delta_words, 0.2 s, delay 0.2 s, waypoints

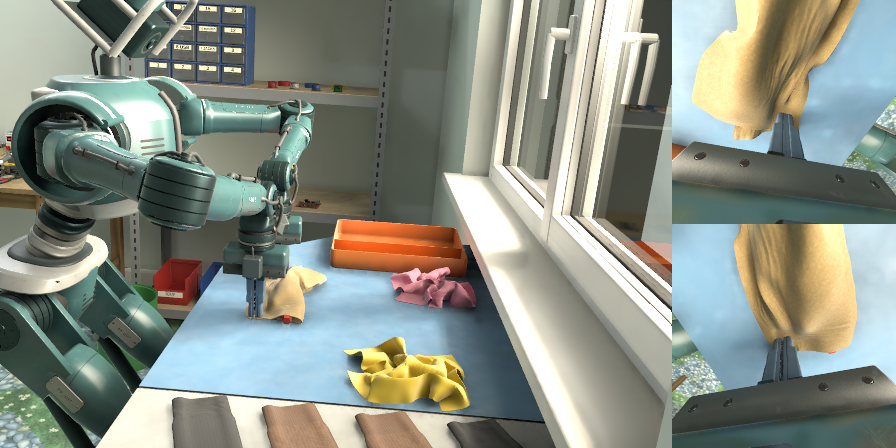R -117 487 1102, 1 100 1, 100 -1 -9, 2. L -103 488 1299, 1 100 0, -100 1 -1, 0. Base. Camera 1242, 2 28 96, 100 -6 0

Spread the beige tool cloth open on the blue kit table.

R down 2 ccw 1 close 1 L left 1 up 4 near 1 cw 2 open 22 B501500500
